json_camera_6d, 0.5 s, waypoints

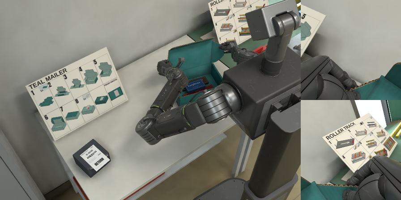R 353 -267 1770, -72 -6 69, 55 -65 52, 0, tips 13 36 103, 17 44 106, 5 46 105, -10 49 101, -23 40 91. L 83 -185 1718, 28 -36 89, 96 19 -22, 0, tips 13 -33 104, 18 -43 106, 4 -42 104, -10 -42 100, -22 -40 91. Base. Camera 1391, -5 -65 -76
{"right": {"position": [0.353, -0.267, 1.770], "rotation": [-0.420, -0.758, -0.499, 0.554, -0.650, 0.519], "gripper": 0.000, "thumb": [0.013, 0.036, 0.103], "index": [0.017, 0.044, 0.106], "middle": [0.005, 0.046, 0.105], "ring": [-0.010, 0.049, 0.101], "little": [-0.023, 0.040, 0.091]}, "left": {"position": [0.083, -0.185, 1.718], "rotation": [0.090, -0.913, -0.398, 0.955, 0.192, -0.224], "gripper": 0.000, "thumb": [0.013, -0.033, 0.104], "index": [0.018, -0.043, 0.106], "middle": [0.004, -0.042, 0.104], "ring": [-0.010, -0.042, 0.100], "little": [-0.022, -0.040, 0.091]}, "base": [0.000, 0.000, 0.000]}

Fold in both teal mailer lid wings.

{"right": {"position": [0.323, -0.253, 1.758], "rotation": [-0.412, -0.762, -0.499, 0.564, -0.644, 0.517], "gripper": 0.001, "thumb": [0.019, 0.070, 0.079], "index": [0.015, 0.017, 0.089], "middle": [0.004, 0.032, 0.097], "ring": [-0.010, 0.045, 0.100], "little": [-0.023, 0.042, 0.092]}, "left": {"position": [0.117, -0.190, 1.719], "rotation": [0.083, -0.911, -0.403, 0.957, 0.186, -0.224], "gripper": 0.000, "thumb": [0.019, -0.071, 0.078], "index": [0.015, -0.019, 0.092], "middle": [0.004, -0.031, 0.097], "ring": [-0.010, -0.041, 0.099], "little": [-0.022, -0.041, 0.091]}, "base": [0.001, 0.000, -0.001]}
